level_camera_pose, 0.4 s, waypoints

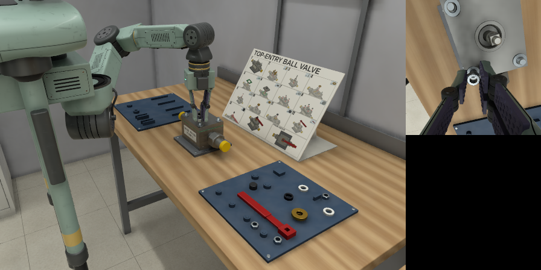R -11 410 939, 0 100 0, 97 0 26, 16. Base. Camera 534, 0 46 89, 100 0 0
R497602485500600500597500526016 B500500500

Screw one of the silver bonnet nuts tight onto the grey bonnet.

R497603485500600500597500526014
